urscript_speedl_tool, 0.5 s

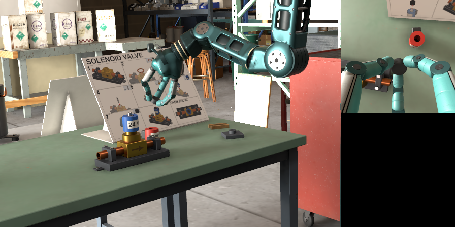R -60 289 1664, -40 87 30, 90 31 31, 21, tips 0 -17 152, 16 10 152, -18 10 152. Base. Camera 444, -1 20 98, 100 5 0

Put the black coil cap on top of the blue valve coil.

speedl(in_tool([-0.107, -0.127, -0.033, -0.29, -0.51, -0.35]), a=5)
rq_move(244)
set_thumb([0.000, 0.000, 0.000])
set_index([0.000, 0.000, 0.000])
set_middle([0.000, 0.000, 0.000])
set_base([0.000, 0.000, 0.000])
